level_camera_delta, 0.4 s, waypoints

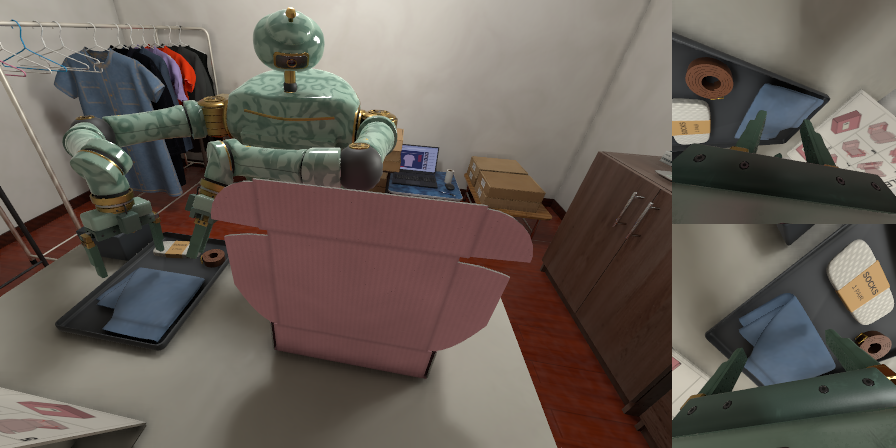R -427 433 513, 0 99 -10, 51 9 85, 110. L -289 414 524, -30 83 -47, 17 -43 -88, 48. Base. Camera 1266, 2 54 84, 100 -4 0

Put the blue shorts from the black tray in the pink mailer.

R487522501503463505500 L447517505484537495500 B500500500
